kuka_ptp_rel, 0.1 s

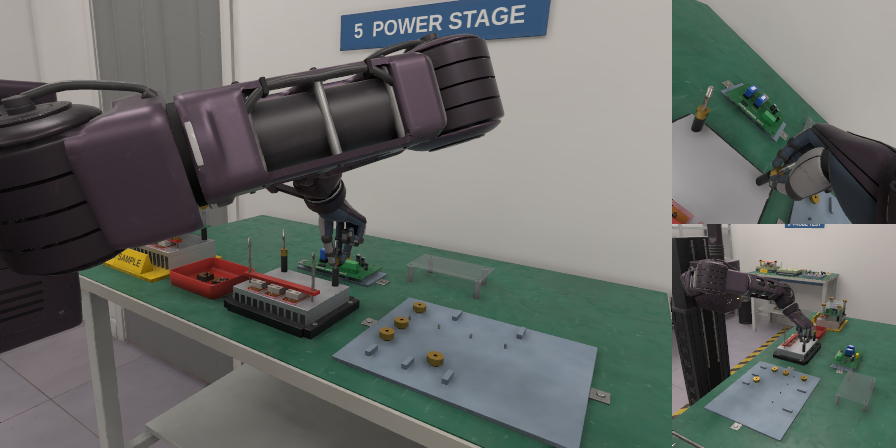R joints 108 36 -115 114 59 -66 88, 521 -79 91, 0 0 -100, 100 1 0, 5, tips 13 30 105, 20 49 105, 5 47 105, -8 35 50, -18 34 45. Torso joints 565. Base. Camera -59 -476 324, 80 55 -24, 57 -82 2

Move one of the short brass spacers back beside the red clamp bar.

PTP_REL {A1 1.08, A2 0.11, A3 0.83, A4 -0.25, A5 1.77, A6 -0.58, A7 -1.20}
GRIP(0.0)
